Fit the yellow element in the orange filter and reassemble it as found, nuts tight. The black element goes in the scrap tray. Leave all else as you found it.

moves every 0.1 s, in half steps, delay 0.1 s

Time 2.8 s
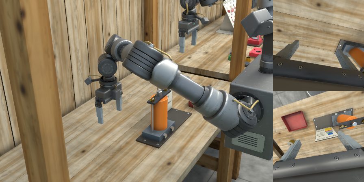C526 R555638642500600500445500417110e629564635 L469679562500600500555500583110e501600509

hold
R500496500 L500496500
R500484500e500484500 L500484500e500484500
R500470500e500468500 L500470500e500468500
R502456499e500456500 L502456499e500456500
R502448499e501456497 L502446499e503452501
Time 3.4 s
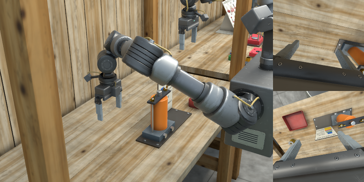C526 R555632642500600500445500417110e629558635 L469673562500600500555500583110e502595509

R500446500e501456497 L500446500e503452501
R500454500e499456498 L500452500e500456500
R500456500e500456500 L500458500e500458500
R500458500e500458500 L500460500e500458500
R500456500e500458500 L500456500e500456500
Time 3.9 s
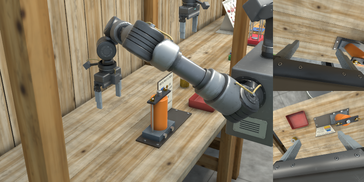C526 R555619642500600500445500417110e629547634 L469660562500600500555500583110e502583509

R502458499e500458500 L500456500e500458500
R502460499e500458500 L501458502e500458500
R500460500e501458502 L500460500e500458500
R501466502e500458504 L500468500e497462499
R501480502e498468505 L500480500e495474498
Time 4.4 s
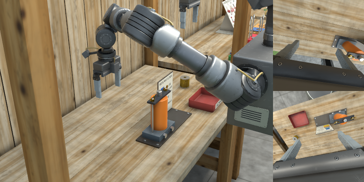C526 R555609642500600500445500417110e629536635 L469650562500600500555500583110e502572509

R500494500
hold
hold
hold
hold
B499500504
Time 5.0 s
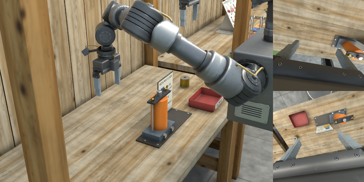C526 R555608642500600500445500417110e629534635 L469649562500600500555500583110e501571509

B493500516
B486500533
R503496492 L503498492 B479499550
L505496487 B475499561
R504496489 B473498565
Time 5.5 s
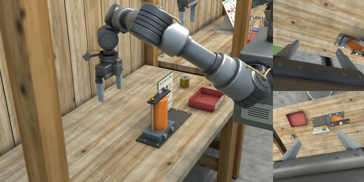C526 R551608630500600500454500411110e625534630 L475649541500600500545500589110e516571487

R501498497 B475499561
B477499553
B483499539
L499500507 B490500524
R498502505 L498500505
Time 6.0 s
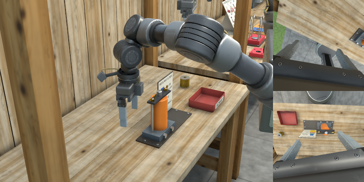C526 R549608607500600500473500404110e621534623 L492649504500600500527500596110e539571463

R498502505 L496502506
R496502506
hold
hold
hold
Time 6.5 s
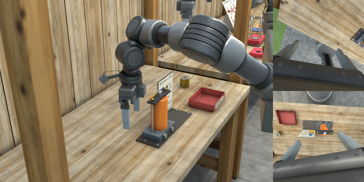C526 R549608608500600500473500404110e621534623 L492649505500600500527500596110e539571464

hold
L498500501
hold
hold
R496512502500534500460e481508526
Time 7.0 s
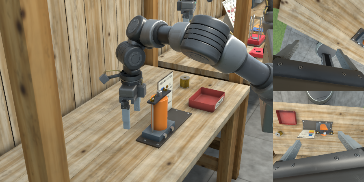C526 R549608607500600500473500404110e621534623 L492649504500600500527500596110e539571464

R491524504500566500460e457520551
R486530508500582500460e443530564
R485532511500582500460e438538564
R487532510500582500465e438540559
R491530508500584500500e449536544
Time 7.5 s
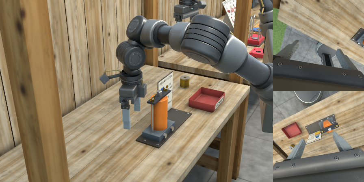C526 R546615609500600500423500436070e607542638 L492649504500600500527500596110e539571464

R490528507500582500500
R490530507500582500500
R488530507500582500500
R488530507500584500500
R488530507500582500500e480518513
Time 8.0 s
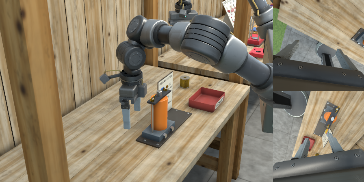C526 R543622611500600500400500507054e599549645 L492649504500600500527500596110e539571464

R488530507500582500500e481516512
R490530507500582500500
R490528507500582500500
R488530507500582500500
R486530508500584500500e484516509
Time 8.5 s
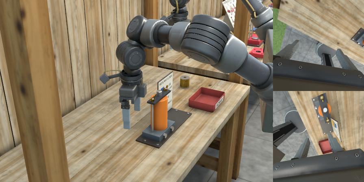C526 R540630613500600500432500573054e592555649 L492649504500600500527500596110e539571464

R488530507498582501500e489512505
R490530507500582500500
R490530507500584500500
R486528508500582500500
R486530508500584500500e485516506
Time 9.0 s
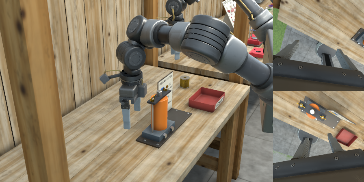C526 R537638614500600500500500600054e587561652 L492649504500600500527500596110e539571464

R488530507500582500500e490510502
R490530507500582500500e485518506
R490530507500582500500e480528513
R488530507500584500500e480528513
R486532508500584500500e486516504
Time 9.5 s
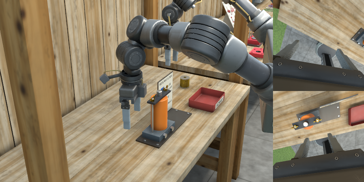C526 R534646616500600500568500573054e583566654 L492649504500600500527500596110e539570464

R488530507500582500500e489514500
R490528507500582500500e485522506
R492530506500584500500e483530512
R492532506500582500500e481530512
R493532503500582500500e486524508
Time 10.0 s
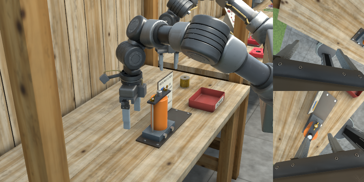C526 R531655618500600500600500506054e579572655 L492649504500600500527500596110e539571464

R494532502500580500500e490514502
R500534500500564500500e491516504
R502532499500544500500e490520507
R502522499500524500500
hold
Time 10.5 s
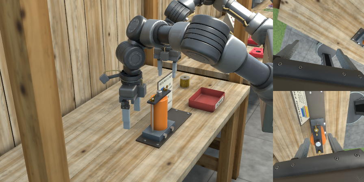C526 R530663619500600500588500452054e577577657 L492649504500600500527500596110e539571464

hold
hold
hold
hold
R499538494
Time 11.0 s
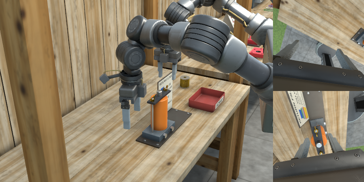C526 R530663619500600500587500451054e577577657 L492649504500600500527500596110e539571464

R502572488
R502574490
R501550493
R509524475
R521506458
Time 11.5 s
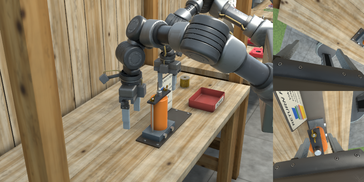C526 R530677616500600500587500451054e571586656 L492649504500600500527500596110e539571464

R537498471
R549498496e517488519
R544498522
R531498537
R510500548
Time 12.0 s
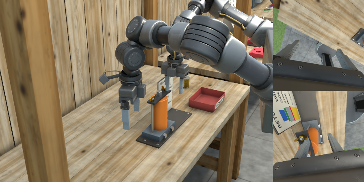C526 R539677614500600500587500451054e574584661 L492649504500600500527500596110e539571464

R489500550500502500500
R465500530
R450500504
R453500481
R467500464
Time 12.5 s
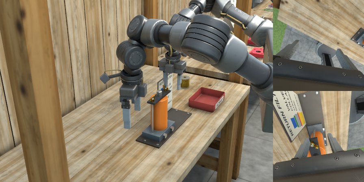C526 R533677621500600500587500450054e574586661 L492649504500600500527500596110e539571464

R489498450
R512498447
R537498469e502490495
R551498497
R546498521
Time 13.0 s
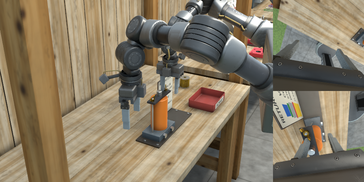C526 R535677611500600500587500451054e572584657 L492649504500600500527500596110e539571464

R531500537
R508500549
R487500551
R465500530
R451500504
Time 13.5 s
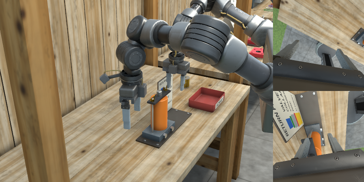C526 R538677621500600499587500451053e576585664 L492649504500600500527500596110e539571464

R455500480
R469498463
R491498449e481494460
R512498447
R537498471
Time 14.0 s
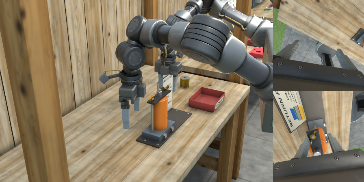C526 R531677614500600500587500450054e571585655 L492649504500600500527500596110e539571464

R551500497
R546500521
R530498535
R508498549
R487500551
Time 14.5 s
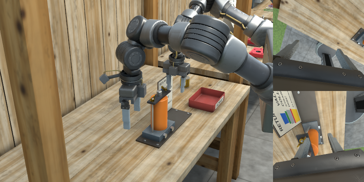C526 R540677616499600500587500451054e576585663 L492649504500600500527500596110e539571464

R465500530
R451500504e484498472
R453500481
R467500464
R492500451
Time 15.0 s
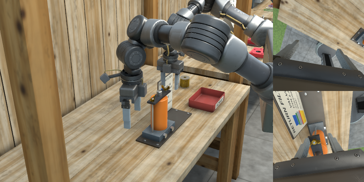C526 R531677619500600500587500450054e573585658 L492649505500600500527500596110e539571464

R514498446
R537498469
R551498497
R546500521
R531500537
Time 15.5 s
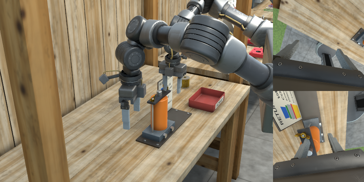C526 R538676612499600500587501451054e573585659 L492649504500600500527500596110e539571464

R508500549
R487498551
R465498530e499498498
R451500508
R454500505
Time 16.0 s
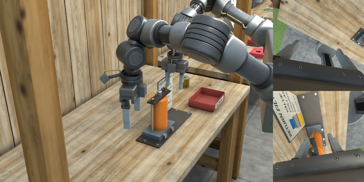C526 R536676621500600499587500451053e575585663 L492649504500600500527500596110e539570464

R467502510
R478504501
R484506487
R490504487
hold
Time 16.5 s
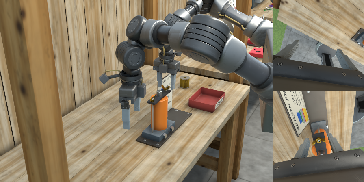C526 R529677621500600500587500450054e572586659 L492649505500600500527500596110e539570464

R499500498
R502500499500500500475
hold
hold
hold
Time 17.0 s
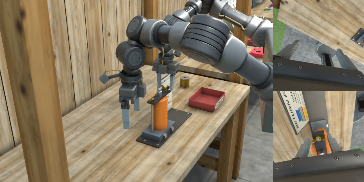C526 R528677620500600500587500450039e572586659 L492649504500600500527500596110e539570464

hold
hold
R500500500500494500500
R500500500500460500500
R500500500500422500500e504484489
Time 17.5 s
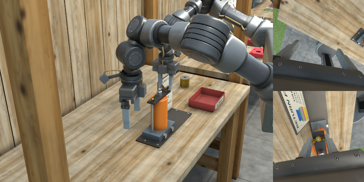C526 R528677620500600500592500460038e572586659 L492649504500600500527500596110e539570464

R500500500500402500500
R500498500501400502500
R500498500501400502500
R500496500500400500500e504478485
R500494500501398502500
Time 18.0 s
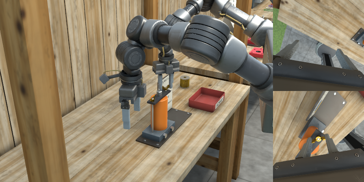C526 R528677620500600500588500547038e573581656 L492649504500600500527500596110e539571464

R500494500501400502500
R500494500501398502500e502494499
R500494500500406500500
R500494500500440500500
R500494500500478500500
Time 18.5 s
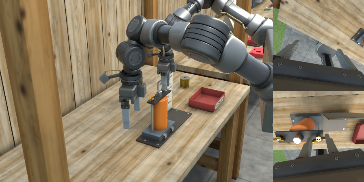C526 R528676620500600500528500596038e574579654 L492649504500600500527500596110e539570464

R500496500500496500500
R500498500
hold
hold
R502474499
R506452498
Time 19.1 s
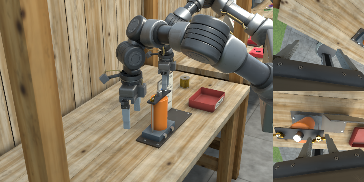C526 R528675620500600500526500597038e575577654 L492649504500600500527500596110e539571464

R525468492
R546510486
R564552481
R573582477
R578596475e477548512
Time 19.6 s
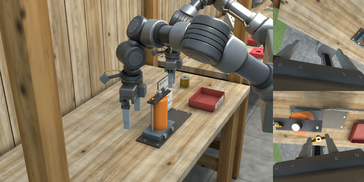C526 R539677617500600500526500597038e576579658 L492649504500600500527500596110e539571464

R580598474e472554506
R578594475e468558496
R573594477e463566490
R557596482e461576484
R544602485e462600492
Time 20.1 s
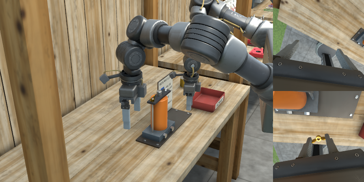C526 R558702610500600500526500597038e567596656 L492649504500600500527500596110e539570464

R527604493e471616504
R514600496e480610504
R506578499e491590504
R502550499e498566512
R500522500e501538508
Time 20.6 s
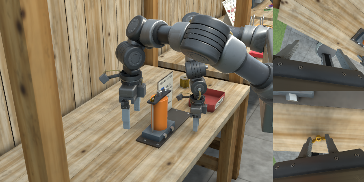C526 R563726609500600500526500597038e562621658 L492649504500600500527500596110e539570464

hold
hold
hold
hold
R500504500500500500516
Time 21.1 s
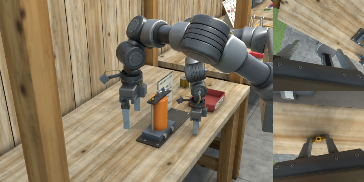C526 R563727609500600500526500597038e562622658 L492649504500600500527500596110e539570464

hold
hold
hold
hold
hold
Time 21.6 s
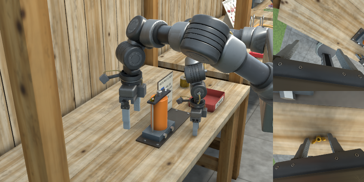C526 R563728609500600500526500597054e562623658 L492649504500600500527500596110e539570464

R502482499500502500500
R500454500500508500500
R500420500500524500500
R500390500500544500500
R500374500500560500500e527388508
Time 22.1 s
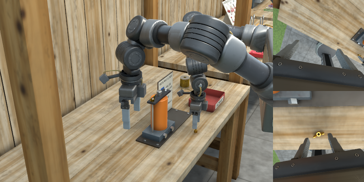C526 R563713609500600500542500591054e564610660 L492649504500600500527500596110e539570464

R495370498500566500500e535384506
R480374493499570498500e540392502
R460380487499576498500
R435396480499578498500
R411412475499576498500
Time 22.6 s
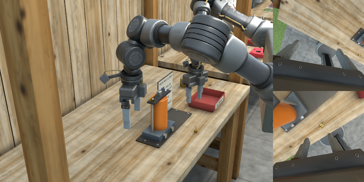C526 R555681606500600500589501546054e573584659 L492649504500600500527500596110e539571464

R393432470500574500500
R385450467500568500500
R381458466500566500500e471492423
R382462468500564500500
R393470470501560502500
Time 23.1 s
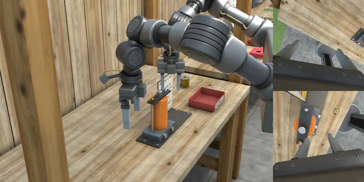C526 R525667598501600500599499485054e567580642 L492649504500600500527500596110e539571464

R415488476501552502500e477506421
R443512483501542502500e482510443
R469536494501530502500e483524475
R491542500501518502500
R500524504
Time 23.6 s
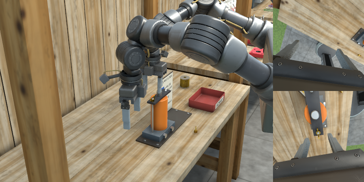C526 R512670595500600500588500452054e562585630 L492649504500600500527500596110e539571464

hold
R500500500
R499500498500500500500
hold
R499502503
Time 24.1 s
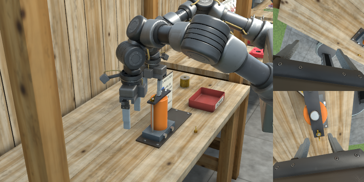C526 R512671595500600500587500451054e562586630 L492649504500600500527500596110e539571464

R496508515
R491516525
R491528519
R494534511
R491524524
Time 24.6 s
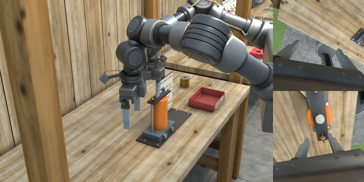C526 R510677599500600500587500451054e561589632 L492649504500600500527500596110e539571464

R482508538
R466498528
R452498505500500500500
R455500480
R469500463
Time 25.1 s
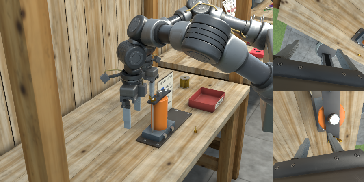C526 R502677602501600500588499452055e558593627 L492649505500600500527500596110e539570464

R491500449
R515498448
R537498471
R551498497e512480549
R546498521e514480557
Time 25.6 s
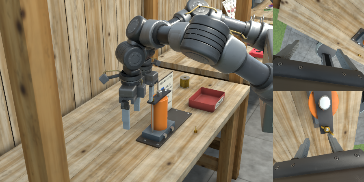C526 R506677594500600500588500452054e559592626 L492649504500600500527500596110e539571464

R530498535e512486549
R508498549
R488500553
R463500531
R450500504
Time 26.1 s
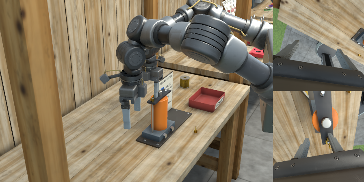C526 R507677604500600500588500452055e560591633 L492649504500600500527500596110e539571464

R454500479
R471500463
R494500450
R514498451
R536498472
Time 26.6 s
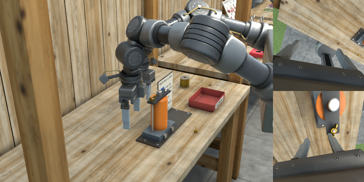C526 R502677595500600500587500452054e558593621 L492649504500600500527500596110e539571464

R551498497
R546498521
R530498535
R507500547e511490535
R487500551
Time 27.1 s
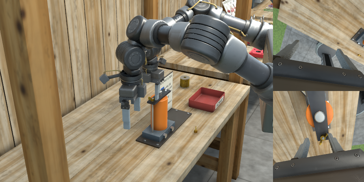C526 R510677600500600500587500452055e560590633 L492649504500600500527500596110e539571464

R465500530
R450498504
R455500480
R471500463
R492500451
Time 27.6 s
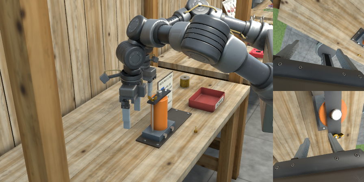C526 R501677600501600500588499452054e558593624 L492649504500600500527500596110e539571464

R513498449
R537498469
R551498497
R546498521
R528498536
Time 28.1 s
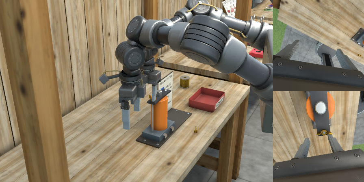C526 R509677595499600500588501452054e559591629 L492649504500600500527500596110e539571464

R508500549
R487500551
R465500530
R449500503
R455500480
